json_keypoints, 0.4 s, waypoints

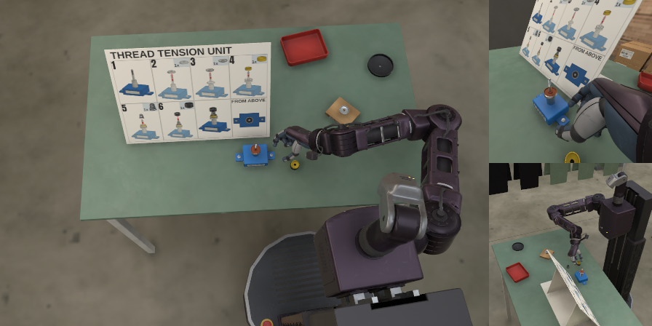R 371 104 68, -21 52 -83, 93 37 0, 23, tips 13 15 104, 13 64 105, 6 36 62, -8 34 55, -18 33 50. Base. Camera -66 281 1278, 33 -6 -94, -15 -99 0
{"arm": {"points": [396.3, 41.7, 167.3, 351.2, 96.4, 68.1, 391.2, 112.5, 68.1], "thumb": [12.9, 14.7, 104.1], "index": [12.6, 64.5, 105.5], "middle": [5.5, 36.2, 61.9], "ring": [-8.2, 33.5, 55.5], "little": [-17.9, 32.8, 50.0]}, "base": [0.0, 0.0, 0.000]}

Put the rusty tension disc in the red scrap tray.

{"arm": {"points": [420.7, 93.6, 179.3, 375.7, 148.4, 80.0, 415.9, 164.5, 80.2], "thumb": [13.1, 14.4, 104.1], "index": [12.6, 64.6, 105.5], "middle": [5.5, 36.4, 61.7], "little": [-17.5, 32.6, 50.6]}, "base": [0.1, -0.1, 0.000]}
